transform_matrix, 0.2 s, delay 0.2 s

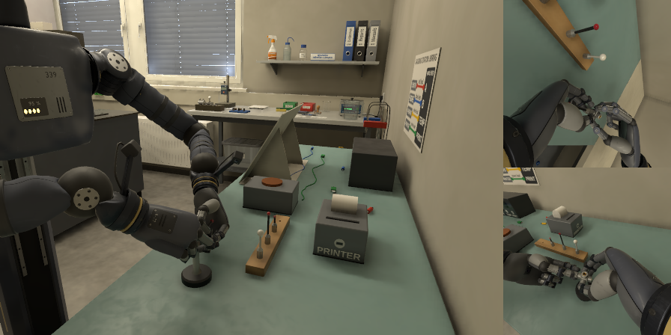R 531 -15 933, -15 60 -78, 97 25 0, 19, tips 16 30 124, 23 64 125, 6 63 125, -10 43 56, -22 42 50. L 527 22 931, 22 -98 0, -54 -12 84, 9, tips 14 -34 124, 24 -60 126, 5 -57 125, -10 -41 57, -22 -40 52. Camera 853 -439 1244, -41 86 -29, 90 44 2
right matrix: -0.197 0.968 -0.152 0.531 0.758 0.249 0.603 -0.015 0.622 0.003 -0.783 0.933; gripper: 0.019; thumb: 0.016 0.030 0.124; index: 0.023 0.064 0.125; middle: 0.006 0.063 0.125; ring: -0.010 0.043 0.056; little: -0.022 0.042 0.050
left matrix: 0.816 -0.536 0.218 0.527 0.181 -0.120 -0.976 0.022 0.549 0.836 -0.001 0.931; gripper: 0.009; thumb: 0.014 -0.034 0.124; index: 0.024 -0.060 0.126; middle: 0.005 -0.057 0.125; ring: -0.010 -0.041 0.057; little: -0.022 -0.040 0.052

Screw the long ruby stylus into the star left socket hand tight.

right matrix: -0.197 0.968 -0.154 0.531 0.758 0.250 0.602 -0.015 0.621 0.002 -0.783 0.932; gripper: 0.004; thumb: 0.015 0.044 0.120; index: 0.022 0.057 0.123; middle: 0.006 0.057 0.122; little: -0.021 0.041 0.051
left matrix: 0.940 0.268 0.212 0.526 0.206 0.049 -0.977 0.022 -0.272 0.962 -0.009 0.929; gripper: 0.007; thumb: 0.015 -0.036 0.123; middle: 0.005 -0.056 0.124; little: -0.021 -0.040 0.051
